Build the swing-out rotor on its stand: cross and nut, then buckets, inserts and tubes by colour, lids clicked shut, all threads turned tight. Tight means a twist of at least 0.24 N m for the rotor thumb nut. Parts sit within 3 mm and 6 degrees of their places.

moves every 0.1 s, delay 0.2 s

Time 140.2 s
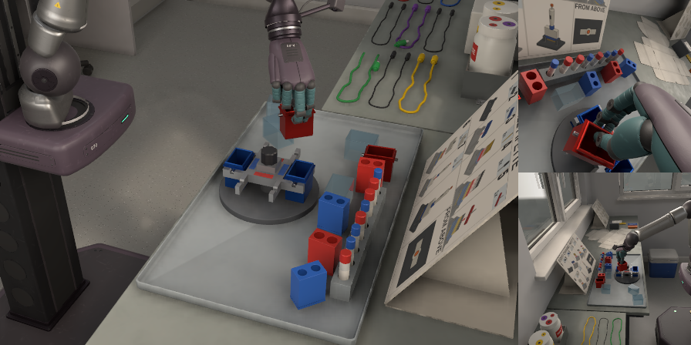C535 R516654511500600504514504401000t515540624i523553625m506554625r490542556l478541551e428567551

R470495462501525500500
R470497462501525500500e501500490
R471502464502523500500
R474513467501519500500
R479524474501513500500
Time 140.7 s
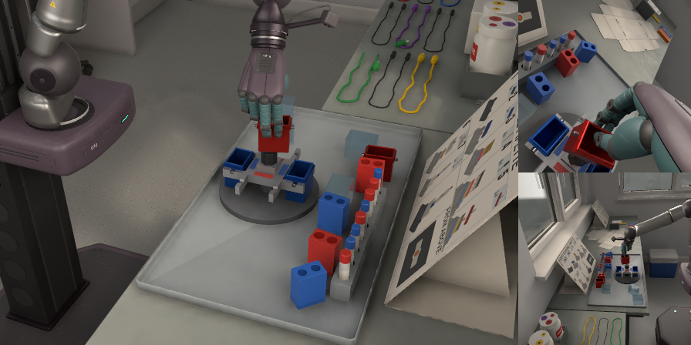C535 R504653496502600505479505402000t515540624i523553625m506554625r490542556l478541551e428567548

R486529483500507500500
R492526491
R496517497
R498508499
hold
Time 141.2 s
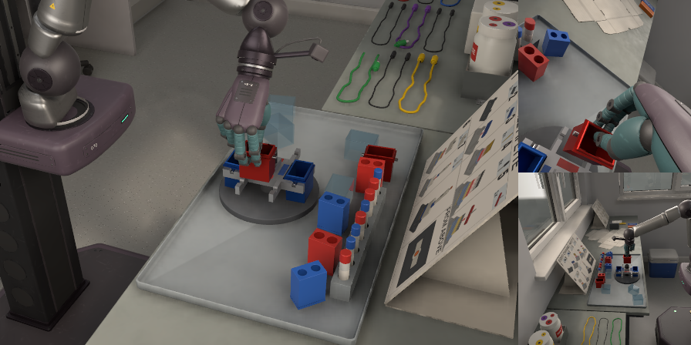C535 R497662488502600506464506407000t515540624i523553625m506554625r490542556l478541551e432568546

hold
hold
hold
hold
hold
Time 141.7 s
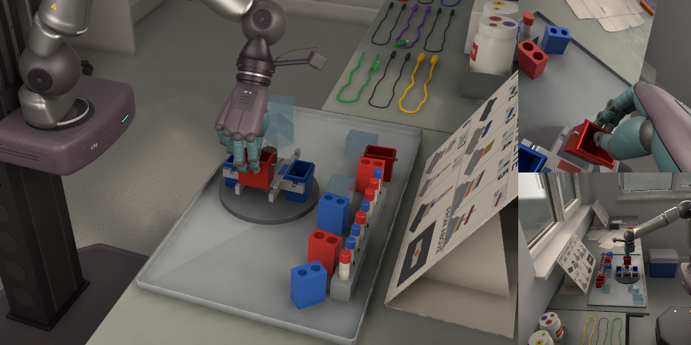C535 R497663487503600506464506407000t515540624i523553625m506554625r490542556l478541551e433568546

hold
hold
hold
hold
hold
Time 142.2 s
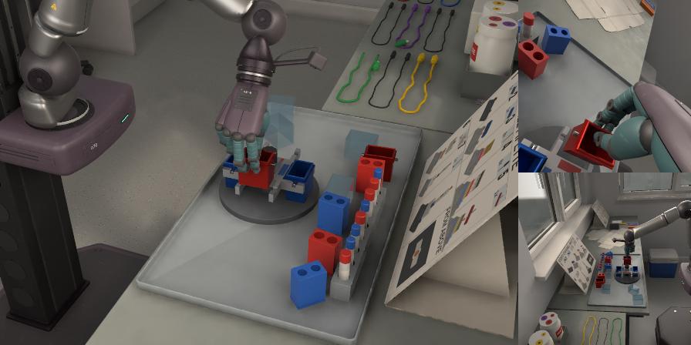C535 R497663487503600506464506407000t515540624i523553625m506554625r490542556l478541551e433568546

hold
hold
hold
hold
hold
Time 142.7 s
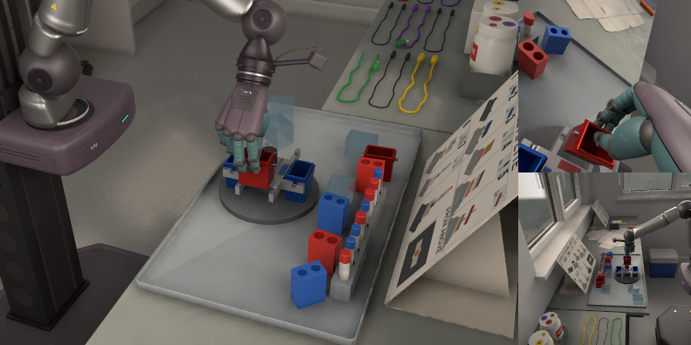C535 R497663487503600506464506407000t515540624i523553625m506554625r490542556l478541551e433568546

hold
hold
hold
hold
hold
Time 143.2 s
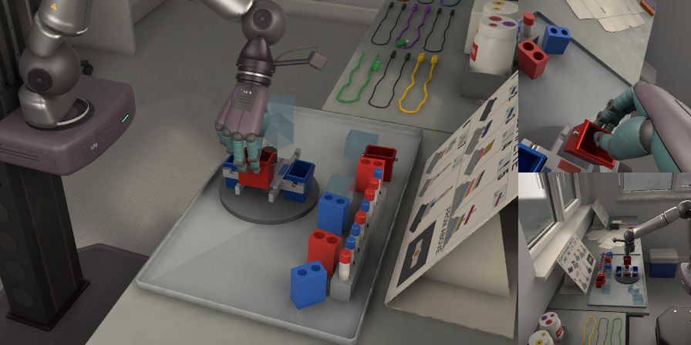C535 R497663487503600506464506407000t515540624i523553625m506554625r490542556l478541551e433568546

hold
hold
hold
R499500500501501499500
R499501500501503499500
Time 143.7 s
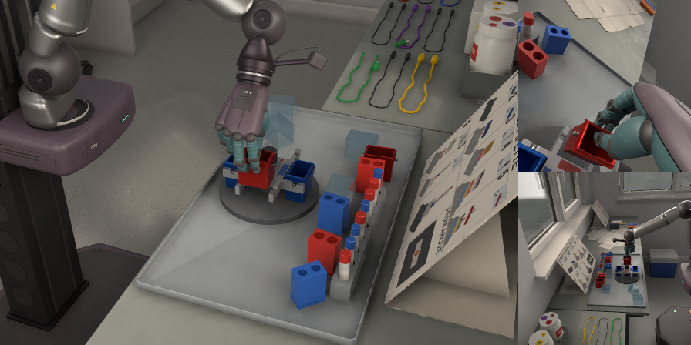C535 R497663487503600506464506407000t515540624i523553625m506554625r490542556l478541551e433568546

R499501500501504498500
R499501500501504498500
R499503500t501514495m500495498r500501500
R499505500
R499507500500501500500
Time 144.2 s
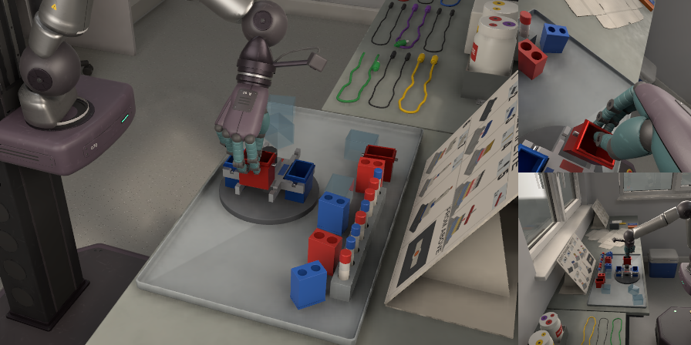C535 R497664488505600507461508408000t515540624i523553625m506554625r490542556l478541551e433569545

R499509500
R499515500
R499521500
R499525500
R499524500
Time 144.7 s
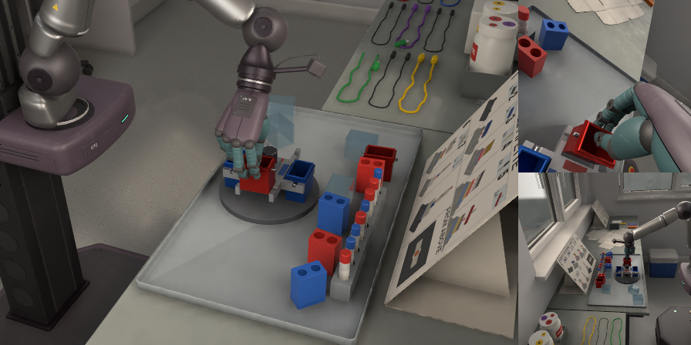C535 R497668488505600507460508409000t514540624i523552625m506554625r490543556l478541551e436570545

R499519500
R499514500
R499508499
hold
hold
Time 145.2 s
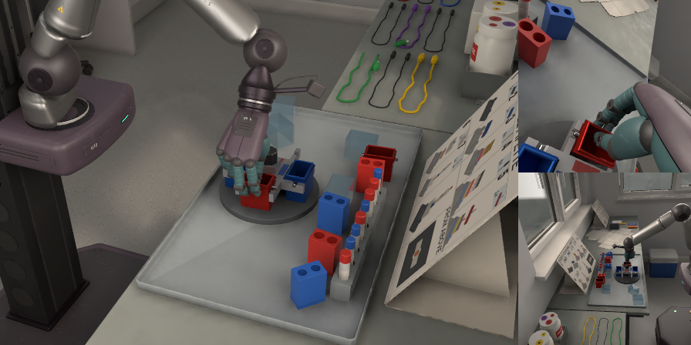C535 R497677488505600507460508409000t514540624i523553625m506554625r490543556l478541551e440572545

hold
hold
hold
hold
hold
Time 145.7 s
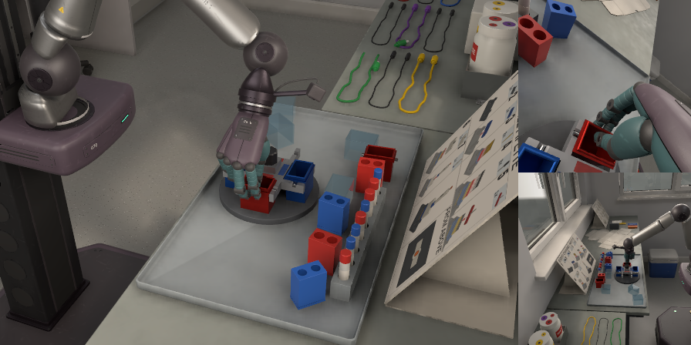C535 R497678488505600507460508409000t514540624i523553625m506554625r490543556l478541551e440572545

hold
hold
hold
hold
hold
